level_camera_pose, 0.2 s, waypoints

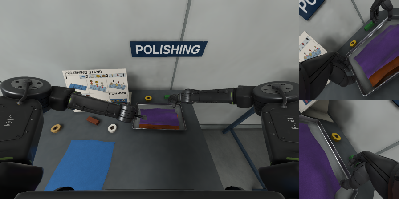R 162 564 459, 1 100 4, -37 -3 93, 44, tips 13 11 105, 17 68 105, 4 68 106, -11 68 103, -23 70 92. L -83 525 333, 1 100 0, -4 0 -100, 20, tips 13 -23 104, 18 -56 105, 4 -56 105, -11 -56 102, -23 -58 92. Base. Head 0 48. Camera 628, 0 75 67, 100 0 0
R540641365501600504463497593044t500500500i500500500m500500500r500500500l500500500 L479631333501600500496500400020t500500500i500500500m500500500r500500500l500500500 B500500500 E500500

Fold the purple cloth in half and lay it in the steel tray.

R540641364501600505446496584044 Ll501500500
